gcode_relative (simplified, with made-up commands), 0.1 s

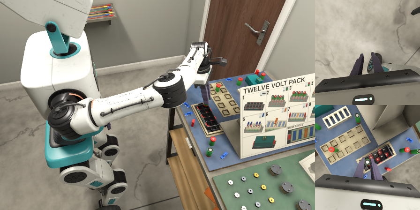R 608 -110 954, 22 -19 -96, -65 -76 0, 21. L 110 330 369, 0 1 -100, 57 -82 -1, 30. Base. Camera 181 -690 1672, 20 64 -74, 95 -30 0

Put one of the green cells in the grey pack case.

T1 G91 G1 X0.1 Y0.4 Z-2.4 A0.0 B0.0 C0.0 S0.0
